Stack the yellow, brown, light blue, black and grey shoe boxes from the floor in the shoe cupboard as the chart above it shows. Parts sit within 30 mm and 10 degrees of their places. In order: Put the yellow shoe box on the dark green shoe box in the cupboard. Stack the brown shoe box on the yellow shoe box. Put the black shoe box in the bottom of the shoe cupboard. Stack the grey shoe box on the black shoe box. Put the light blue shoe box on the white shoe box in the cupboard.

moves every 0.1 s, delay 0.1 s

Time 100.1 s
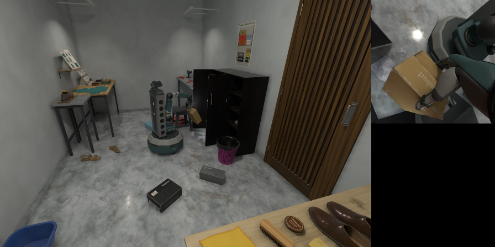C524 R523728901540582542443557442096t515488623i521606622m504604626e442654851

hold
hold
hold
R508509502505501493500 B500500500
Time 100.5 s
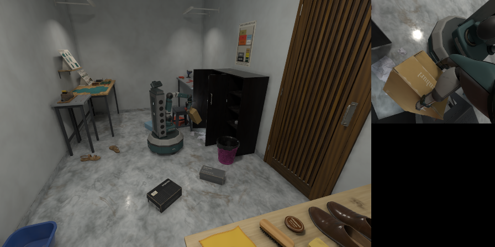C524 R524728901540582541442557442096t515488623i521606622m504604626e442654851

R517520503509503486500
R521524503511503483500
R521523504511503483500
R521523504510503483500
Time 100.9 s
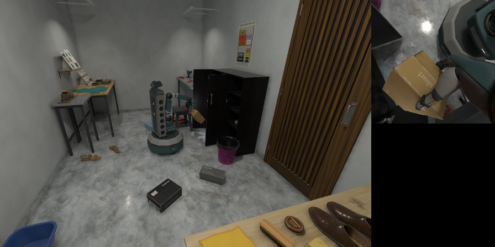C524 R532736902556567549453574452096t515488623i521606622m504604626e441654850

R521524503510503483500
R522525502511503483500
R522525502511504483500
R522525502510503483500
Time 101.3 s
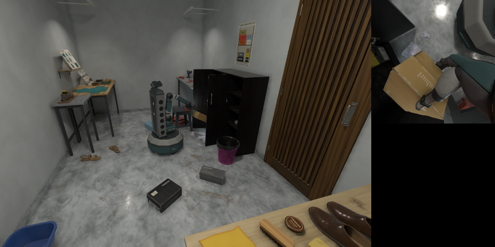C524 R543747905573541554473591468096t515488623i521606622m504604626e444655851

R522524502510503483500
R523525501510503483500
R523525501510503483500
R520522501509503485500
